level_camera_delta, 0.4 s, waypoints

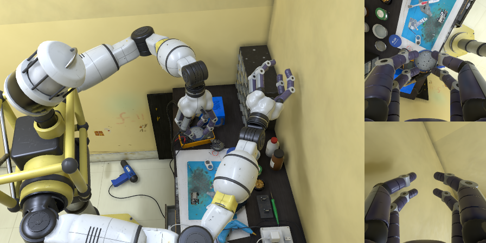R 352 965 1126, 40 -26 88, -84 -49 24, 51, tips 29 -38 235, 29 38 235, -29 38 235, -29 -38 234. L -2 1209 1020, -1 100 -3, -91 -2 -41, 35, tips 30 29 233, 29 -32 234, -29 -31 233, -29 33 234. Camera 1488, -4 75 66, 100 6 0

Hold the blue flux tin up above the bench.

R505522422517491489501t500499500i500500500m500500500r500500500 L496423486501507500485t500495498i500513496m500510496r500485495
